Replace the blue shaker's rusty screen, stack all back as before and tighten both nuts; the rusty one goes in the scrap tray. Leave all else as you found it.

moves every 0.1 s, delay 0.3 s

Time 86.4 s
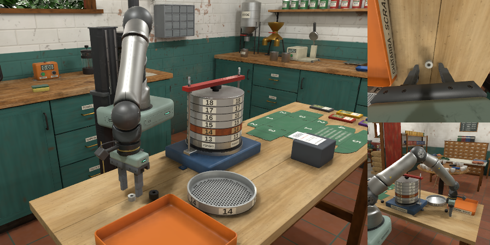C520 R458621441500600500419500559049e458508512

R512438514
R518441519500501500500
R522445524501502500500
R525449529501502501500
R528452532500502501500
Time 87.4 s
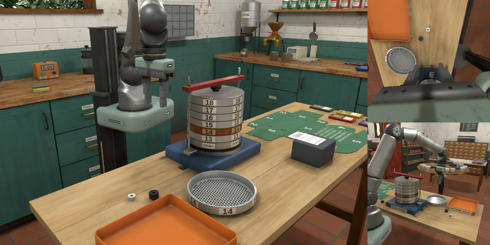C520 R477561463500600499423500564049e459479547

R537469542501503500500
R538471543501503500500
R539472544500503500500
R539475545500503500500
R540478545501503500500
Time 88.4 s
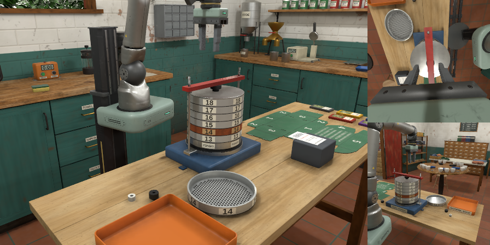C520 R519530510500600500431500572049e455470574

R502503502
hold
hold
R500500500
R500503500500501500500
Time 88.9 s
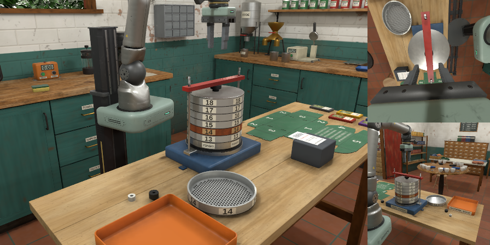C520 R525529517500600500432500573049e456469576

R500509500
R500518500
R501527500
R500534500
R500537500
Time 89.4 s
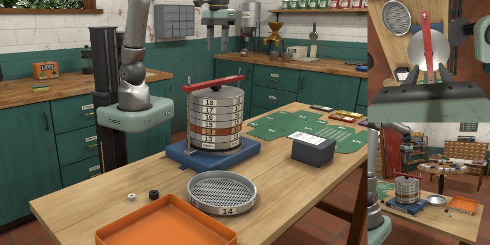C520 R524532517500600500432500574049e456469576

R500537500
R500537500
R500531500
R500521500
R500511500
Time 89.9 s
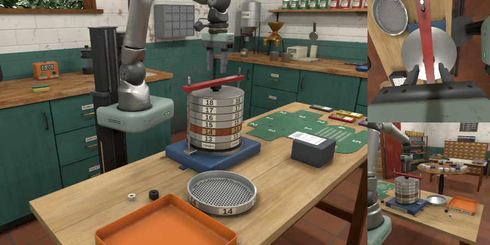C520 R525552517500600500432500574049e458470574

R500504500
R500500500500500500460
R500500500500500500460
R500500500500500500460
R500500500500500500490
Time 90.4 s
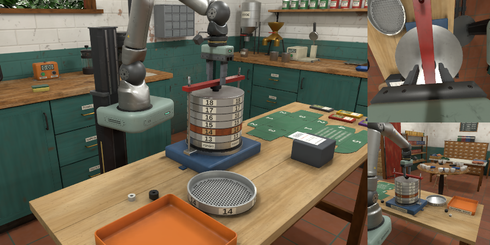C520 R525560516500600500432500574049e460471573

R500497500500500500490
R500491500500500500490
R500483500
R500478500
R500474500
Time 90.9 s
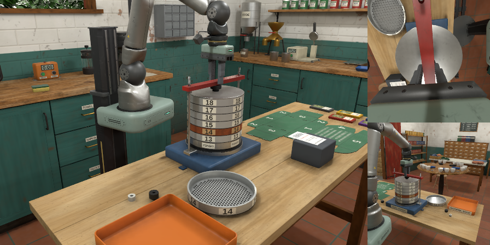C520 R525559516500600500432500574029e460471573

R500472500
R502474499
R506478498500498501500
R515486495500495501500
R528496490500492500500
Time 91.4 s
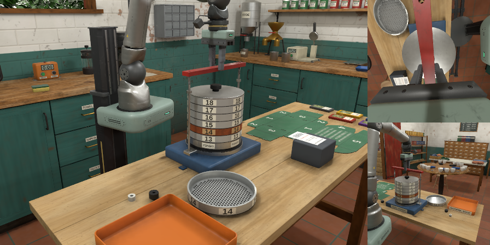C520 R525546516500600500432501574029e457470575

R540507484500489500500
R550516481500486500500
R554524480500485499500e543525469
R553531480500485499500
R548538481500486499500
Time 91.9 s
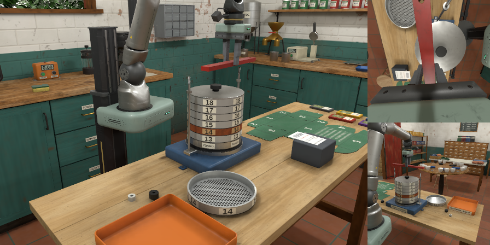C520 R539543511499600500422499563029e467473569

R544545484500487499500
R538550486500489499500
R532555488500491500500
R525559490499493500500
R518562493499495499500
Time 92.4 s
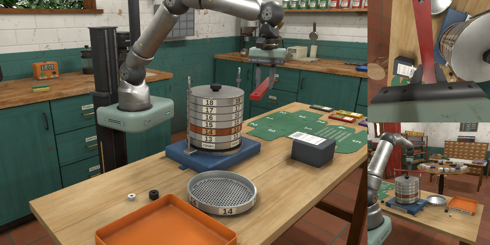C520 R566563501500600501408500540029e490490553

R511564496500496499500
R506565498
R502563499
R500560500
R499552500
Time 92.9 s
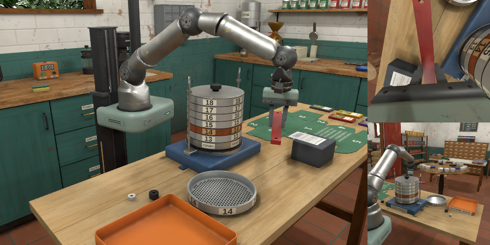C520 R577597497500600500405499530029e505508545

R499540500
R500526500
R500516500
R500508500
hold
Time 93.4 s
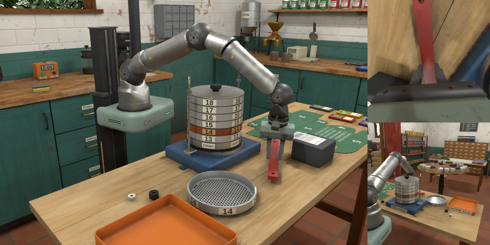C520 R577625497500600500405500530029e511521541

hold
R500500500
R500500500
R500500501500500500521
hold
R500500500
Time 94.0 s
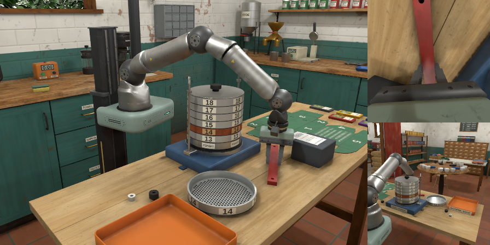C520 R577629497500600500405500530029e512524540

hold
R500496500500500500510
R500488500
R500475500
R500459500e489479503
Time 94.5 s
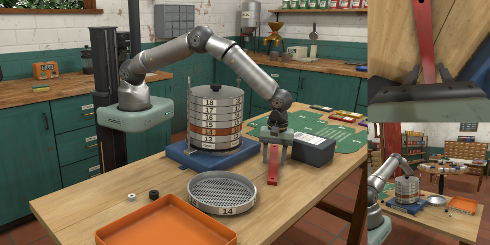C520 R577629497500600500405500530060e512524540

R500444500
R500436499
R500433500
R499432501
R493433503
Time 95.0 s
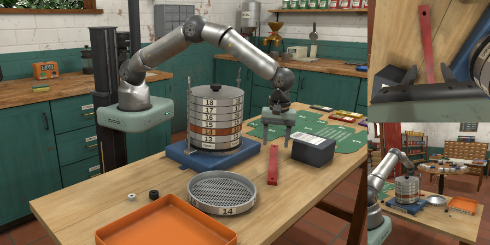C520 R577607497500600500405500530060e508515542

R485436506500502500500
R473441510500504500500
R461449514500506501500
R452459518500507501500
R445469521501508500500
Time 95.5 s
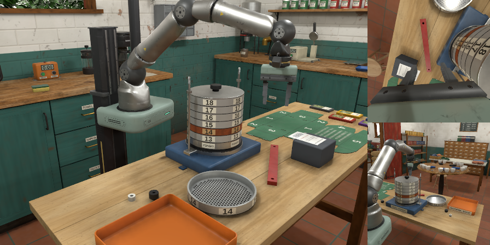C520 R572571499501600500405501532060e499500548

R440480523501509500500
R437489523500509501500
R442497522500508501500
R452503518500507501500
R467513512501505501500
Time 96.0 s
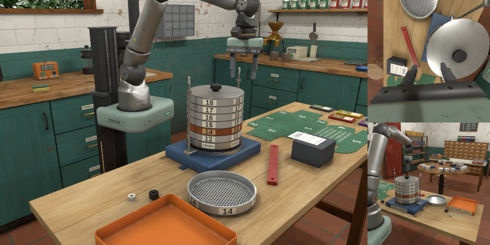C520 R543553510501600500411501545060e475478562

R484525506
R496528501
R500523500
R500515500
hold
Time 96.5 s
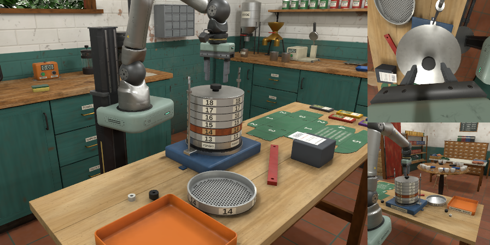C520 R525559517500600500415500553060e459471573

R500501500
hold
hold
R500500500500501500460
R500500500500501500460
R500500500500500500460
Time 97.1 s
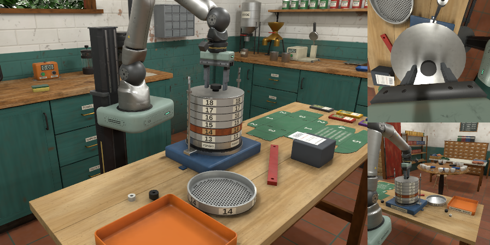C520 R525565517500600500415500553060e461471571

R500500500499500500490
R500497500499500500490
R500491500500500500490
R500480500
R500468500
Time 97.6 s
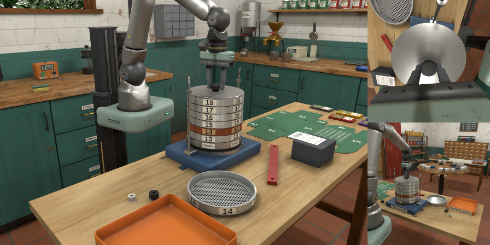C520 R524565517499600500416500554039e461471571

R498455498
R494446495
R485446488
R475454480500501500500
R465467472
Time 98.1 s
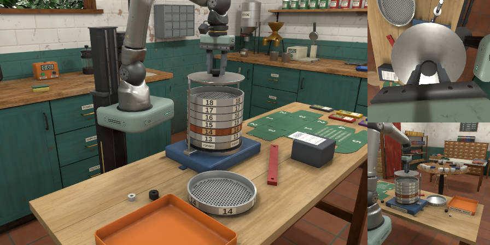C520 R524548516500600500416500554039e458470574

R457480466500502500500
R452492462
R450503461500502500500
R450511461500502500500
R450517462500502500500
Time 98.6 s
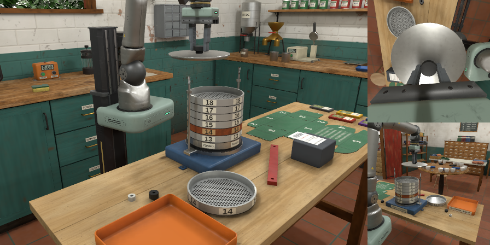C520 R506530502500600500417500555039e452469575

R452522463499502500500
R453525464499502500500
R455528464500502500500
R456530465500502500500
R457533466500502501500
